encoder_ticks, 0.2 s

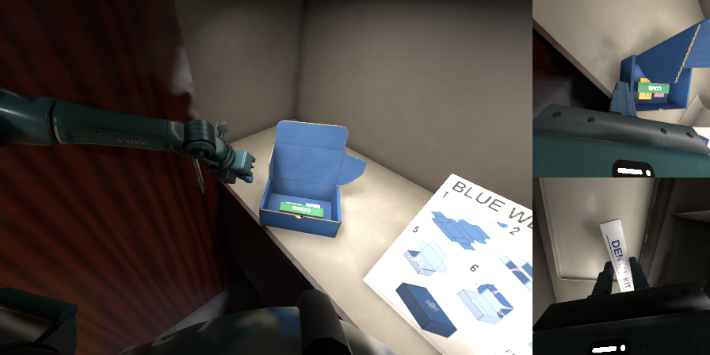R joints 102 75 -120 80 -86 80 -65, 411 -536 83, -12 -5 -99, -93 36 10, 29. L joints 104 48 -119 109 -107 41 -113, 523 152 129, 45 -31 -84, -14 -95 27, 0. Torso joints 490. Base. Head 12 42. Camera 111 17 524, 72 15 -67, 20 -98 0
3210,2897,683,2958,1070,2956,1308,29,3227,2591,695,3294,827,2512,759,0,490,0,0,2048,2179,2530

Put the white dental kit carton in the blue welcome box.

3246,2830,667,3011,1020,2963,1358,24,3229,2591,696,3294,830,2513,757,0,489,0,0,2048,2179,2530
